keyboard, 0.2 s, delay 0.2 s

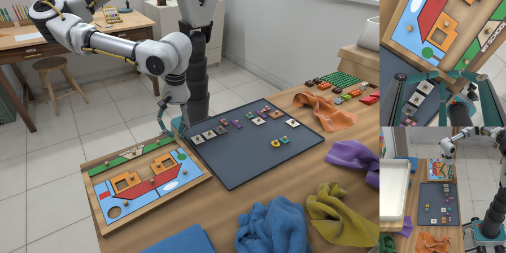R -46 505 571, -1 100 1, -59 -1 81, 22, tips 0 -17 200, 15 9 199, -15 9 200. Base. Camera 1288, -1 64 77, 100 1 0

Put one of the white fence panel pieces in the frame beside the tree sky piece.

> d34 f8 w15
